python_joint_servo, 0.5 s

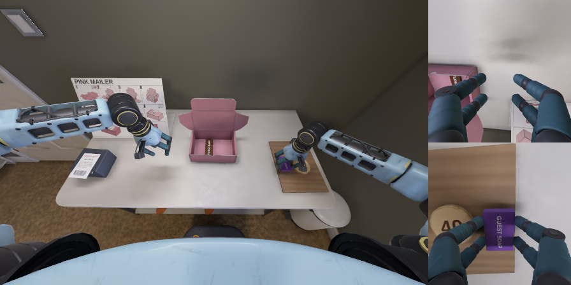R joints 43 67 -65 105 68 -76 -51, 421 -327 43, 0 0 -100, 4 100 0, 41, tips 18 -29 130, 19 28 131, -19 28 131, -19 -29 131. L joints 100 62 -111 121 86 -70 -32, 423 211 162, 8 -9 -99, 2 100 -9, 40, tips 18 28 131, 19 -28 131, -19 -28 131, -19 28 131. Torso joints 697. Base. Head 0 55. Camera 126 0 636, 57 0 -82, 0 -100 0
right.servo_j([0.747, 1.174, -1.132, 1.834, 1.185, -1.325, -0.895])
right.gripper.move(0.041)
right.move_thumb(0.018, -0.029, 0.130)
right.move_index(0.019, 0.028, 0.131)
right.move_middle(-0.019, 0.028, 0.131)
right.move_ring(-0.019, -0.029, 0.131)
left.servo_j([1.739, 1.089, -1.936, 2.110, 1.500, -1.223, -0.566])
left.gripper.move(0.040)
left.move_thumb(0.018, 0.028, 0.131)
left.move_index(0.019, -0.028, 0.131)
left.move_middle(-0.019, -0.028, 0.131)
left.move_ring(-0.019, 0.028, 0.131)
torso.move(0.697)
base.move(0.000, 0.000, 0.000)
head.move(0.000, 0.962)

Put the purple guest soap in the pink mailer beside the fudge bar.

right.servo_j([0.904, 1.042, -1.066, 1.912, 1.236, -1.591, -0.752])
right.gripper.move(0.026)
right.move_thumb(0.018, -0.026, 0.130)
right.move_index(0.019, 0.020, 0.129)
right.move_middle(-0.019, 0.021, 0.130)
right.move_ring(-0.019, -0.020, 0.129)
left.servo_j([1.739, 1.089, -1.936, 2.107, 1.501, -1.223, -0.568])
left.gripper.move(0.039)
left.move_ring(-0.019, 0.027, 0.131)
head.move(-0.003, 0.961)
